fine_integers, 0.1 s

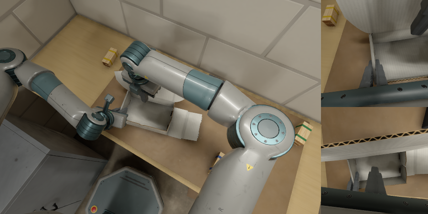R 585 -4 138, -2 1 -100, -19 -98 -1, 0. L 529 90 49, 53 5 -85, 10 -100 0, 8. Base. Camera 354 -176 764, 33 15 -93, 37 -93 -1
58506,-352,13836,-31159,2947,348,0,52936,9014,4900,-29910,-1475,-8581,812,0,0,0

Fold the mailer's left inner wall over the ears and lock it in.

58746,7044,13234,-31354,-465,81,0,52945,9089,4882,-29939,-1487,-8613,408,-6,-1,2
